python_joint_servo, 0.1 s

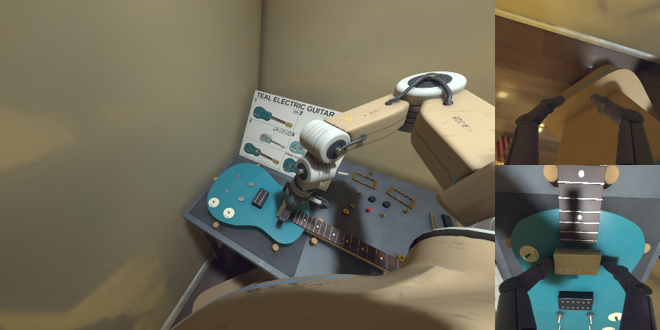R joints 92 41 -111 131 -69 -19 47, 293 -239 819, 10 8 -99, -64 77 0, 80, tips 0 -48 146, 0 49 146. L joints 16 28 -120 53 1 -21 -97, 50 331 430, 0 0 -100, 84 -54 0, 40, tips 0 28 146, 0 -28 147. Torso joints 477. Base. Head -20 49. Camera 95 -27 1344, 62 -23 -75, -34 -94 0
right.servo_j([1.602, 0.721, -1.933, 2.286, -1.209, -0.324, 0.819])
right.gripper.move(0.080)
right.move_thumb(0.000, -0.048, 0.146)
right.move_index(0.000, 0.049, 0.146)
left.servo_j([0.286, 0.486, -2.098, 0.918, 0.010, -0.371, -1.685])
left.gripper.move(0.040)
left.move_thumb(0.000, 0.028, 0.146)
left.move_index(0.000, -0.028, 0.147)
torso.move(0.477)
base.move(0.000, 0.000, 0.000)
head.move(-0.351, 0.849)

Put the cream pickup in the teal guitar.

right.servo_j([1.614, 0.716, -1.930, 2.303, -1.224, -0.320, 0.844])
right.gripper.move(0.086)
right.move_index(0.000, 0.055, 0.146)
left.servo_j([0.287, 0.487, -2.098, 0.919, 0.010, -0.372, -1.685])
left.move_index(0.000, -0.028, 0.146)
